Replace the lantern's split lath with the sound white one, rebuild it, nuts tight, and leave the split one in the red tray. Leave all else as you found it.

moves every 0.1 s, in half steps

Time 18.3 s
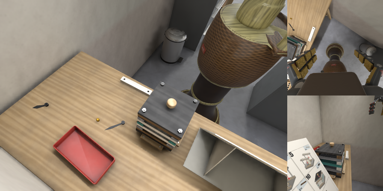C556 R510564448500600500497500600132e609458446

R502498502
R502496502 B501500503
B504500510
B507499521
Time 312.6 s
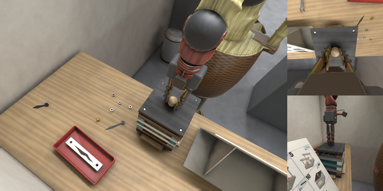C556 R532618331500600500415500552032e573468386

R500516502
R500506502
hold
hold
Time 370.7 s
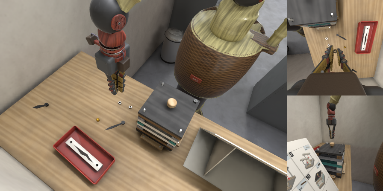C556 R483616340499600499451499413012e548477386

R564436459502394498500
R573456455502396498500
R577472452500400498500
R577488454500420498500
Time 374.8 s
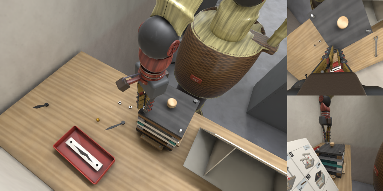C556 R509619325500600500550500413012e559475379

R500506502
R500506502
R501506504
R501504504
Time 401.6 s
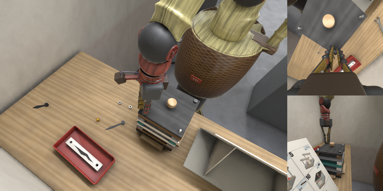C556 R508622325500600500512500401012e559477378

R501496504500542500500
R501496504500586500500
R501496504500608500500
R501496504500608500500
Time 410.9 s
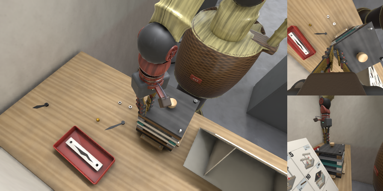C556 R509622325500600500589500545012e558477378

hold
hold
R500496502
hold
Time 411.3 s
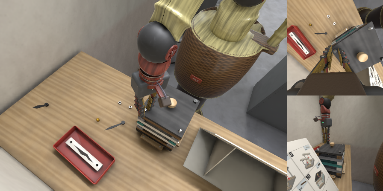C556 R508622325500600499589500545026e558477378

hold
hold
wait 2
R500480502
R499462504
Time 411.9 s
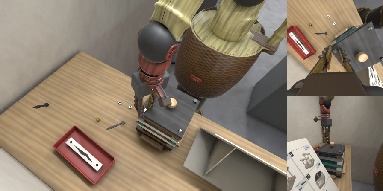C556 R508621325500600499589500545027e559476379

R492456512500496500500
R484466525502490500500
R469480542502468500500
R455490556500444500500
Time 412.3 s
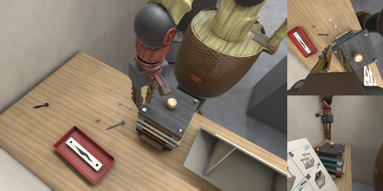C556 R505614329500600500584500554027e560473383

R445502570500418500500
R440514577500402500500
R442532575500392500500
R447550568500390500500
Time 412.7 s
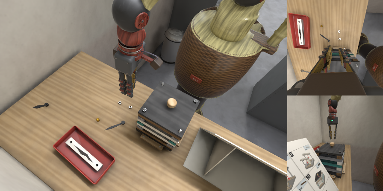C556 R493617343500600499534501594027e553475388

R455568558500390502500
R466580548500390502500
R475588535502390502500
R484594525500392502500
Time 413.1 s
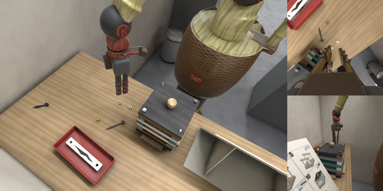C556 R484633353501600499458501591027e542484388

R492596515500402502500
R496590511500418502500
R501578506500448502500
R502564502498476502500
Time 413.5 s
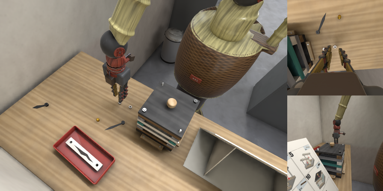C556 R482653356501600500416501554027e532496384

R504544499
R504528499
R504512499
hold
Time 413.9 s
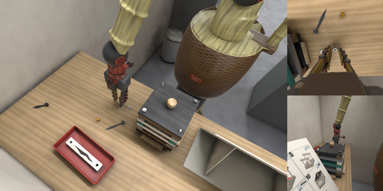C556 R482660356500600499414501551027e529501383

hold
hold
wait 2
R504496499
R504496497
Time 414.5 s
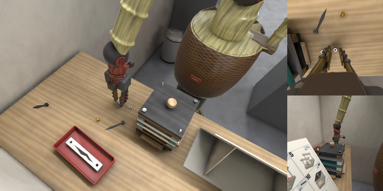C556 R482660356500600499414500551027e529501383

hold
hold
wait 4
R503506504
R503516506500502500480
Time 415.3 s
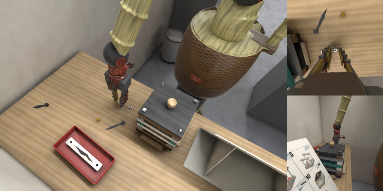C556 R483661356500600499414500551027e529501382

R503520504
R502516502
hold
R504500501
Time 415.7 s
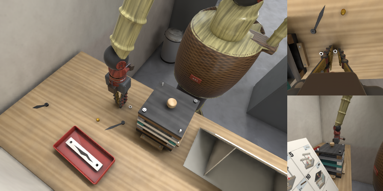C556 R482665356500600499415501552013e527504382

hold
hold
hold
hold
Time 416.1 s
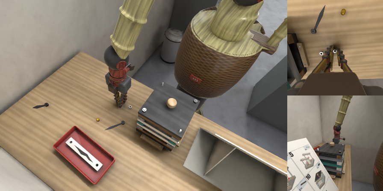C556 R483665356500600499415500552012e527504382

hold
R502478500
R502458500500494502500
R502436500500478502500
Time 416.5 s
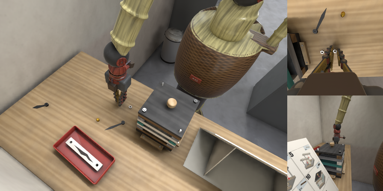C556 R482659356499600499413500549011e529501383

R506424501502460500500
R506408501502436500500
R510400500502414498500
R516396499500400498500
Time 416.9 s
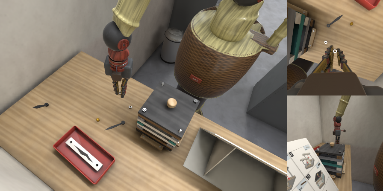C556 R484641356499600500400499501011e537489387

R522396498500396498500
R532398499502394498500
R540400497502394500500
R550406498500394500500
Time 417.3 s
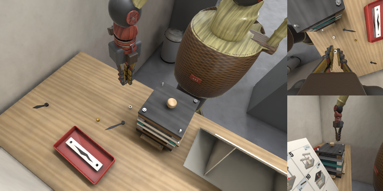C556 R490621356499600500426499433011e550476392

R562414497500394498500
R577428497502394498500
R586440495502394498500
R595460496502396498500
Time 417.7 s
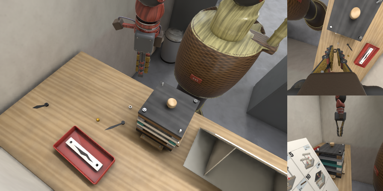C556 R506607355499600500492500400011e566466398

R599476497502402498500
R593494498500422498500
R581504498499444496500
R557514498499470496500
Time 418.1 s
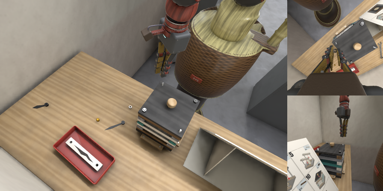C556 R524607355499600500541500409011e578462403

R532522499500488498500
R513524502
R505520503
R503512504
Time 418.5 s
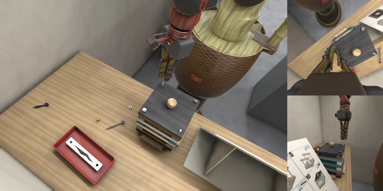C556 R527612354500600500543500410011e577463401

hold
R500500502
R500498502
hold
hold
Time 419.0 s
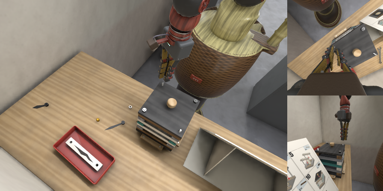C556 R527612354500600500543500410011e577463401

hold
hold
R499498504
hold
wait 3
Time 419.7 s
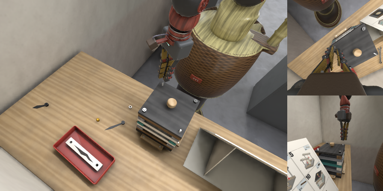C556 R527612355500600500543500410011e577463401

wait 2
R501498504
R501504504
R500508502
R500508502
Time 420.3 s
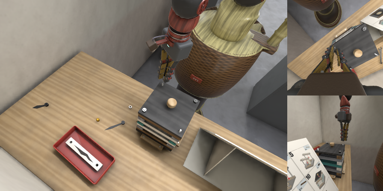C556 R527614355500600500543500410011e576464400

R500506502
R500508502
R500508502
R500508502
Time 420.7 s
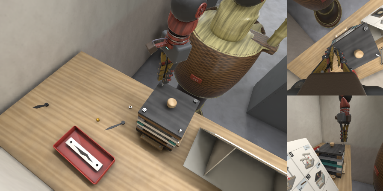C556 R526616355500600500543500410011e575465399

R500506502
R500508502
R500508502
R501508504
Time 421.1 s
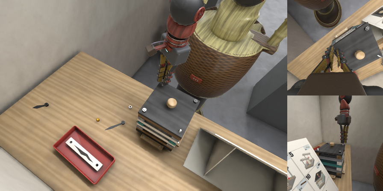C556 R526618355500600500543500410011e573466398

R500506502
R500508502
R500508502
R501508504
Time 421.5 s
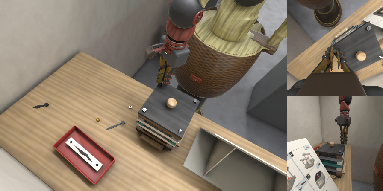C556 R526620355500600500543500410011e572466397

R500504502
hold
hold
R502500502500546500500
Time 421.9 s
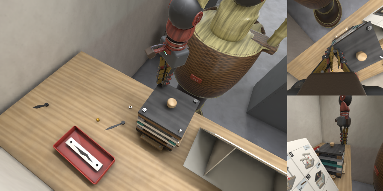C556 R526621355500600500541500409011e572467396

R502500502500596500500
R503500504500620500500
R503500504500622500500
R503500504500622500500
